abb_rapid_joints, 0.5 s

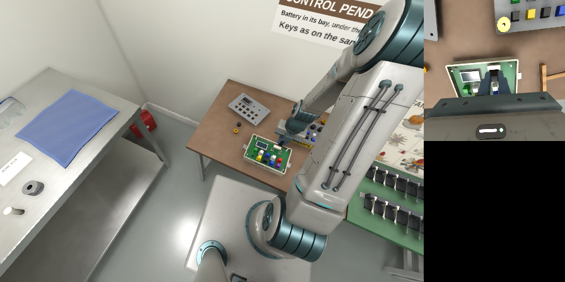R joints 1 34 0 130 0 17 6, 439 -8 91, 0 0 -100, -12 -99 0, 15. Torso joints 572. Base. Camera -16 172 785, 45 16 -88, 33 -94 0
MoveAbsJ [1.2,33.5,0.0,129.7,-0.1,16.7,5.7], vmax, fine, tool0;
g_MoveTo 15.2;
Set_torso [572.4];
Set_base [0.0,0.0,0.0];

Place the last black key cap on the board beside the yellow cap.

MoveAbsJ [-16.3,31.3,-1.3,140.3,4.3,8.3,17.7], vmax, fine, tool0;
g_MoveTo 11.3;
